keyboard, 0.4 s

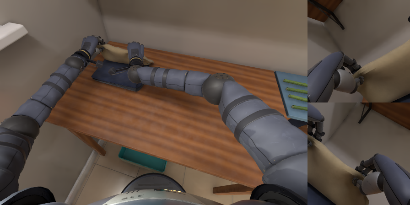R -107 435 621, -8 65 75, -7 -76 65, 2, tips 19 42 122, 24 61 126, 4 58 125, -12 54 122, -28 54 109. L -278 435 671, 16 66 74, -14 76 -64, 3, tips 15 -41 122, 21 -59 126, 5 -59 126, -13 -54 123, -28 -54 109. Base. Camera 578, 0 82 57, 100 0 0

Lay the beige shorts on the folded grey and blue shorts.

R> a4 f13 s14 k1 x2 L> a4 f12 s14 k1 e1 x3
